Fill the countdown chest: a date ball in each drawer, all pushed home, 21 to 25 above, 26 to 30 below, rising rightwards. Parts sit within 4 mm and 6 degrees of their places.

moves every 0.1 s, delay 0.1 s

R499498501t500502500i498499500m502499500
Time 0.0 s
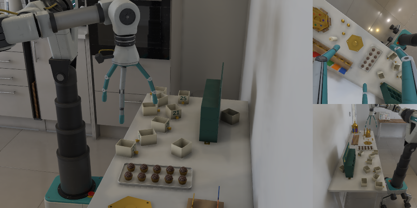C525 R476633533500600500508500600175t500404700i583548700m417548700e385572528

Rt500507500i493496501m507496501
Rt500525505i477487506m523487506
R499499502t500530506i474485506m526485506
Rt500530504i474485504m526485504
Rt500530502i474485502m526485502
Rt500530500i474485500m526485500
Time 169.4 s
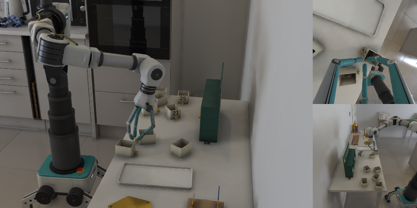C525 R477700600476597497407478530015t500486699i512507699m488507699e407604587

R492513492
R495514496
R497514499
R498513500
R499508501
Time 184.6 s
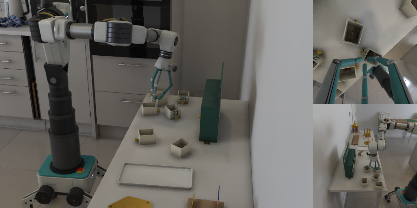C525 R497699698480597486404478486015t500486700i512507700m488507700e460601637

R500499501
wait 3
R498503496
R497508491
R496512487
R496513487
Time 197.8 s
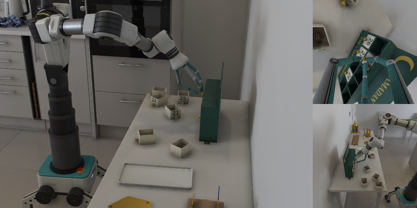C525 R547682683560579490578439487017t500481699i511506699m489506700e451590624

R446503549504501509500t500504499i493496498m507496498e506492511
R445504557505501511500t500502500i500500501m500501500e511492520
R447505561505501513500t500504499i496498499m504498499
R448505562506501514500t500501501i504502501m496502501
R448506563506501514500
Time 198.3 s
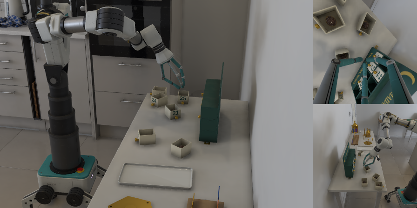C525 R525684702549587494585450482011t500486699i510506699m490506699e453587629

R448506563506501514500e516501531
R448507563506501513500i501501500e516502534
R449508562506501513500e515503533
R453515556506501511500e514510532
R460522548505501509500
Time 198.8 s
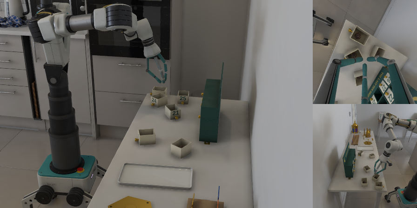C525 R502688728532595501593469478015t500486700i512507699m488507700e460587644

R471527534503501506500
R483527520
R492519509
hold
R499503502
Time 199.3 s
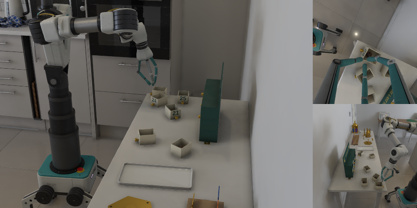C525 R490698741523597504594478475015t500486700i512507699m488507700e465594653

hold
hold
hold
R502503505
R505507509
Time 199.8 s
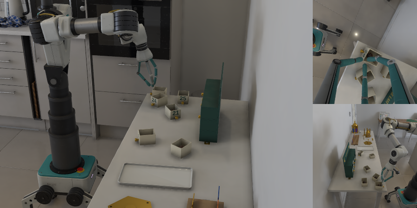C525 R490699741523597504594478475015t500486700i512507699m488507700e465595653

R507512512501499500500
R507514512
R505515509
R503515506
R501514504500500500500
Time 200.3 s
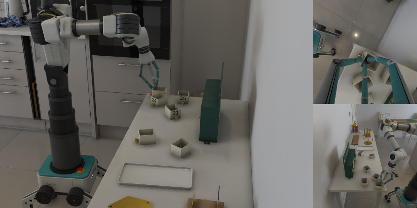C525 R493704745523597505595479476015t500486700i512507699m488507700e466599657

R499512502
R499508501
R499504501
hold
hold
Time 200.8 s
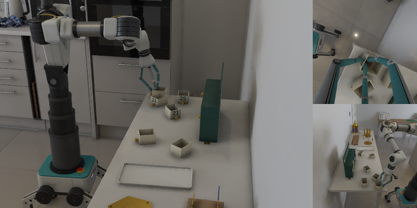C525 R493708746523597505595479476013t500486700i511507699m490507699e467603658

hold
Rt500504500i499498501m500499501
Rt500506500i497497501m503498501
Rt500506499i497497500m503497500
Rt500501500i495497500m504497500
Ri495497500m504497500
Ri495497500m504497500
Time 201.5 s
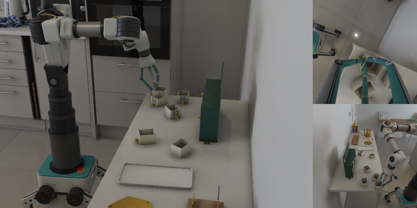C525 R493709746523597505595479476005t500491700i508505700m493505700e467603658

Rt500509497i491494496m509494496
Rt500525489i471483483m528483483
Rt500539479i455473467m545473468
Rt500542476i451471462m549471462
R500498501499500501500
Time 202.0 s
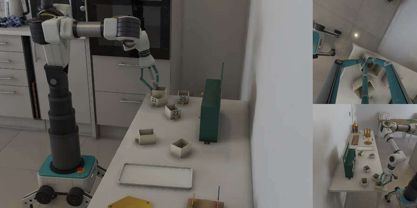C525 R493709746523597505595479476000t500494698i503503699m497503699e467603658

R502491501498500505500m548470463
R505481502496500510500t500539479e500482509
R507467501496500514500
R507457498496499514500
R507452489497499510500
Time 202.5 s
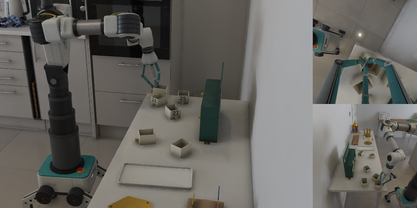C525 R494704746514599502596487476000t500495697i503504699m497504699e467599660

R509454477
R514464460498499501500e489480469
R519476445e485485457
R523485434e483492452
R525489429499499499500e480497448
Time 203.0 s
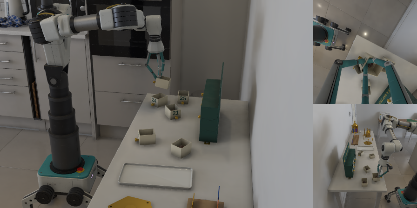C525 R499688734506600499597494478000t500495697i503504699m497504699e463589652

R525489427e479499451
R525490427498499498500e477499453
R525494427e477501457
R525499427498499498500e478505461
R525510428499499497500e479512463
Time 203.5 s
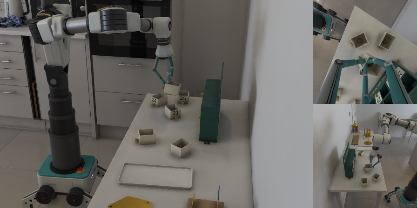C525 R510684704508600498598492479000t500495697i503504699m497504699e455588631

R526519431500499495500e479518464
R528526438501499491500e479521466
R531527447502499487500
R530522462503499486500
R527513477503500488500
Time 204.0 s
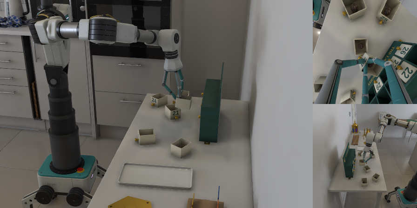C525 R523692676516599500597484481000t500495697i503504699m497504699e446595616

R518506490502500492500
hold
hold
hold
R499498501500500499500
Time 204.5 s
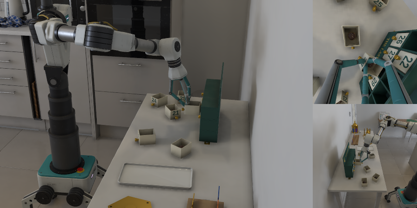C525 R532696670527596503595474480000t500495697i503504699m497504699e444599612

hold
hold
hold
R500497501500500507500
R502495502500501514500
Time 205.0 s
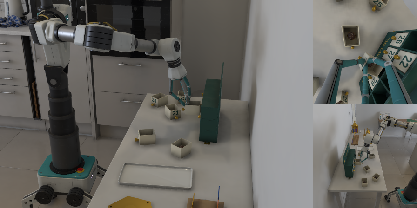C525 R532695670527596503594474480000t500495697i503504699m497504699e443599612

R503493503500501516500
R502493504500501514500e518496523
Re511498514
hold
hold
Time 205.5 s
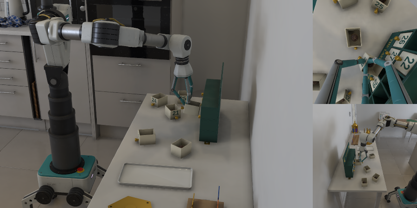C525 R532694670510599503597491479000t500495697i503504699m497504699e449597620

hold
R498498501
R498498501500501500500
hold
hold
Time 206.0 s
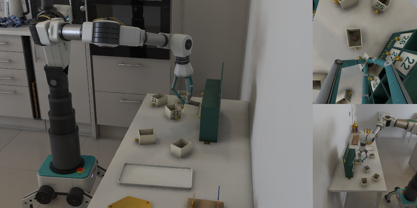C525 R531694671509600503597492479000t500495697i503504699m497504699e450597620

hold
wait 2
R498499501501501499500
R498500501501501496500
R497501500500501492500
R496502500500500486500
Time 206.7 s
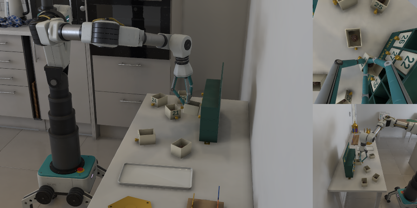C525 R531694670511599503597490477000t500495697i503504699m497504699e449597619

R495503501500500483500e479502476
R495502502501500486500
hold
hold
hold
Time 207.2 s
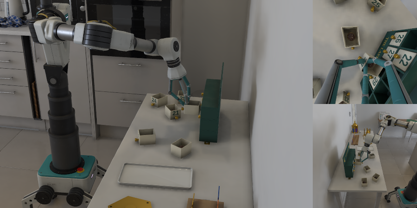C525 R531695670528596504594474477000t500495697i503504699m497504699e443598612

hold
hold
hold
R501496500499500506500
R502494501499500513500
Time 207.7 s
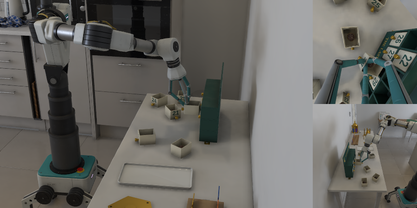C525 R531695670528596504594474477000t500495697i503504699m497504699e443598612

R503493502500500515500
R501495503500500514500
R500496502
R499497502
hold
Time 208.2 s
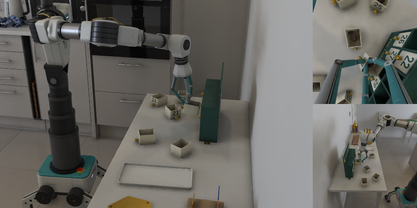C525 R531694670511599504597490477000t500495697i503504699m497504699e448596619

hold
hold
hold
R499498501
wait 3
R498499500500500497500
R498501500499500493500
R496503500499500487500
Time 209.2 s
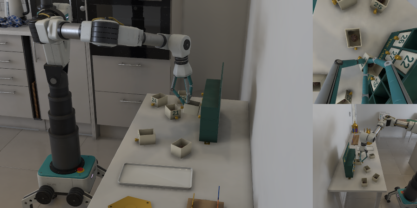C525 R531694670512599503597489477000t500495697i503504699m497504699e448596619

R495504500499500484500e481502478
R496502502500499486500
R497500502
hold
hold
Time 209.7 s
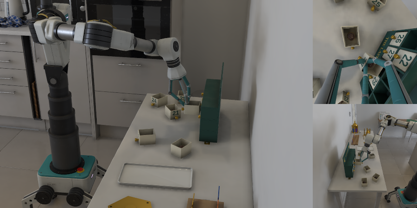C525 R531695670529596503594473478000t500495697i503504699m497504699e443597612

hold
hold
R501497501500500507500
R502495501500501513500
R503493502500501516500
R501494503501500514500
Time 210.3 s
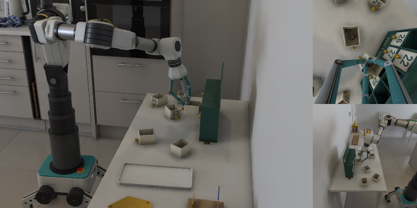C525 R531695670523597503595478478000t500495697i503504699m497504699e445596614

R500495502501500509500
hold
hold
hold
hold
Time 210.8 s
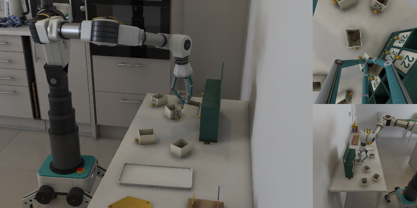C525 R531694670511599504597491477000t500495697i503504699m497504699e449596619

hold
hold
hold
hold
hold
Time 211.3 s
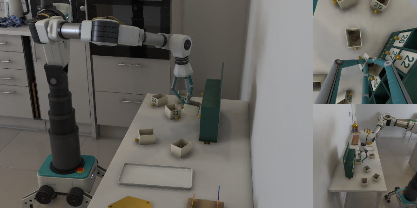C525 R531694670511599504597491477000t500495697i503504699m497504699e449596619

R498499501500500497500
R497501501500500493500
R496502500499500487500e485500482
R496503500500500484500e482500479
R496502501500500487500e485502483
hold
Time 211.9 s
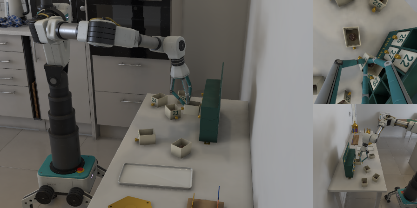C525 R531695670522598503595479477000t500495697i503504699m497504699e445596615

hold
R499499502
hold
hold
hold
R500497501501500505500
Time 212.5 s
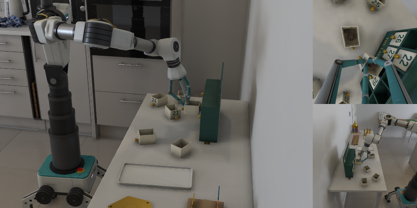C525 R531695670528596504594474477000t500495697i503504699m497504699e443596612

R502495500502500511500
R502493501503500513500
R501494501503500510500
R499497502501500504500
R499499501499500497500
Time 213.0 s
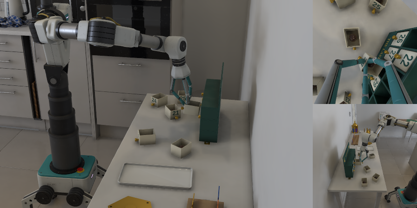C525 R531694670516598506596486476000t500495697i503504699m497504699e446595616

R500505503495503486500
R502508505493506478500e490504488
R502507506495506480500
R502504507
R503504506
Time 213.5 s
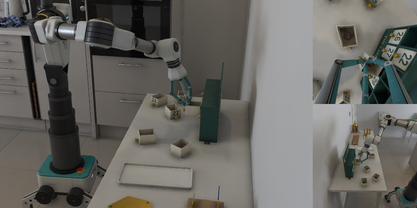C525 R533696670533594500591468473000t500495697i503504699m497504699e444596613

R502506506
R502504505
R502501503500500501500
R506495498502498506500
R510491494503496511500
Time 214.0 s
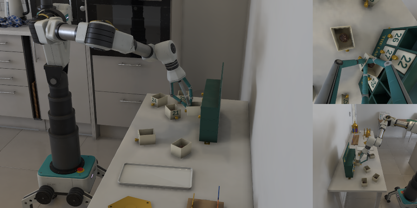C525 R535698672537593499589464472000t500495697i503504699m497504699e445598614

R515490491503492511500
R516492490502490507500
R511495493501491504500
hold
hold
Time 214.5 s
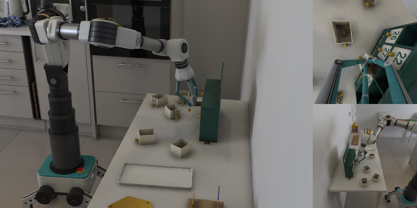C525 R539696669526597505595476480000t500495697i503504699m497504699e447596617

R500498500
hold
hold
R510498498e505499507
R519498496
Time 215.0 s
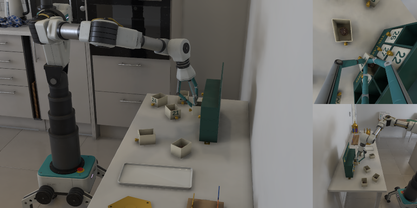C525 R540696669525597506596477482000t500495697i503504699m497504699e448597618

R519498497
hold
R503498500500501499500
hold
hold
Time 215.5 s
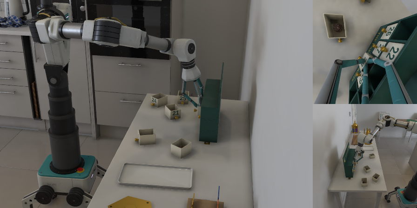C525 R546695667525597506596477482000t500495697i503504699m497504699e450597621

hold
Rt500487499i504500501m496500501
Rt500490498
Rt500492496
Rt500488500
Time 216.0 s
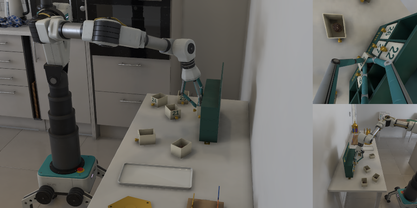C525 R546695667525597506595476481004t500487696i505503699m494503699e450597621

Rt500493503i501501500m499501500
Rt500497504
Rt500503502
hold
hold
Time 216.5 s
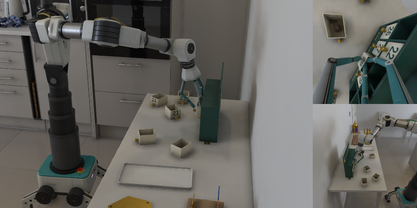C525 R546695667525597506595476481011t500479698i507504700m493504699e450597621

R499493501
R499486500499500500500m498501500
R499481501497500500500t500499501m499500500
R497481501495500499500t500498501
R491486503493501496500t500498501
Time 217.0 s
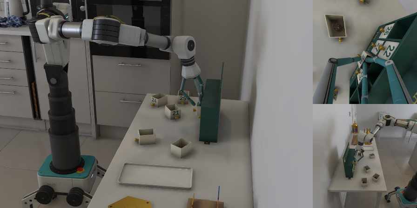C525 R546691667525597504595476482012t500480698i507504700m492505699e450595621

R485493504492501492500
R481500504492501488500
R481505504493501485500e487500484
R485511504494500483500
R489515504495500481500e489524482
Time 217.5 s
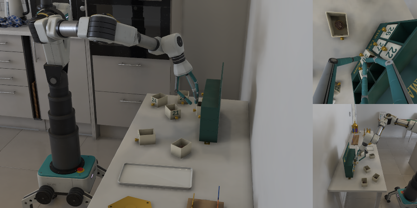C525 R541690667539592493590460484013t500478699i507504700m492504699e446592617

R495517504496500481500e489536482
R501516502497500483500e492539486
R510510500498500487500e497527494
R517505498
R522501497
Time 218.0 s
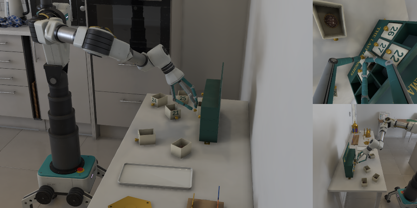C525 R542696667559580489579440486013t500478699i507504700m492504699e443603611

R521499497
R514499498
hold
R497498502m501501500
R492498503i501504501m501503501
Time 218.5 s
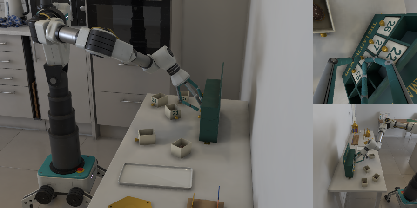C525 R549696666560579489578439486012t500478699i507502699m492503699e445605614

Ri502505501m501504501
R494499502i501501500m500501500
Ri500499500m500499500
Ri499498500
hold
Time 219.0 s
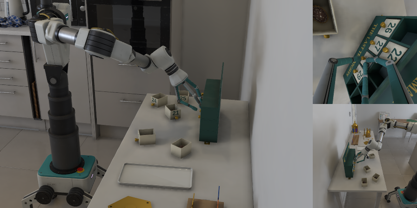C525 R547696666560579489578439486014t500478699i508506700m493505700e444605613

Rm500499500
R495498501500497501500t500504501i505502500m495502500
R489498502501492503500
R483497502502483507500t500504500e486486486
R481496502503472512500t500504500e482484483
R482495502503464515500e483483485
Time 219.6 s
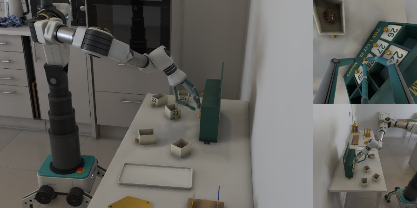C525 R543696667557582497582443495017t500483700i512507700m488507700e442603610

R485494504502459516500
R487493506501457515500
R490492508499456514500
R491492510497454513500
R490493513496452512500
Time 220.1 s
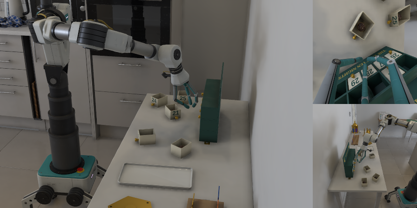C525 R536695669531592523581461544015t500486700i512507700m488507700e439596608

R489493514495449510500
R488494514495448508500e526508528
R488493514495447506500
R487494514495447504500
R487495515496448503500
